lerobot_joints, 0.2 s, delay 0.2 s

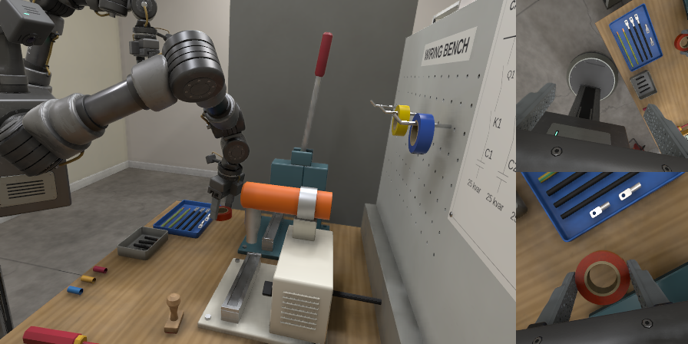R joints -52 143 35 109 -41 27 43, 501 -295 989, -5 22 -97, 91 41 5, 61. L joints 166 -6 -125 87 -40 77 -165, 387 -17 1341, 0 0 -100, 0 -100 0, 110. Torso joints 732. Camera 72 -1048 1384, 57 77 -30, 81 -58 5
{"right_j1.pos": -52.3, "right_j2.pos": 142.9, "right_j3.pos": 34.7, "right_j4.pos": 108.6, "right_j5.pos": -41.5, "right_j6.pos": 26.8, "right_j7.pos": 42.7, "right_grip.pos": 55, "left_j1.pos": 165.9, "left_j2.pos": -6.1, "left_j3.pos": -125.4, "left_j4.pos": 86.6, "left_j5.pos": -39.7, "left_j6.pos": 77.5, "left_j7.pos": -164.6, "left_grip.pos": 100, "t1.pos": 731.6}

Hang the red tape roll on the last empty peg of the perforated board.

{"right_j1.pos": -38.0, "right_j2.pos": 139.1, "right_j3.pos": 36.4, "right_j4.pos": 118.5, "right_j5.pos": -45.5, "right_j6.pos": 16.5, "right_j7.pos": 54.2, "right_grip.pos": 46, "left_j1.pos": 165.9, "left_j2.pos": -6.1, "left_j3.pos": -125.4, "left_j4.pos": 86.6, "left_j5.pos": -39.7, "left_j6.pos": 77.5, "left_j7.pos": -164.6, "left_grip.pos": 100, "t1.pos": 731.5}
